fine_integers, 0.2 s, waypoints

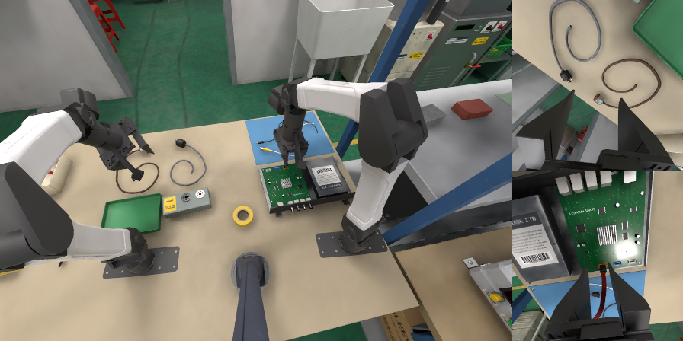R 312 -161 65, -2 0 -100, -14 99 0, 34. L 339 313 110, 46 -10 -88, -42 85 -32, 75. Camera -89 -6 632, 56 -5 -83, -9 -100 0
31212,-16053,6456,2118,-31184,-15,3412,33892,31316,11038,-6989,25933,-3055,7500

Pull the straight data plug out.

31797,-15719,5626,2003,-31252,-39,3412,33893,31313,11037,-6988,25933,-3055,7500
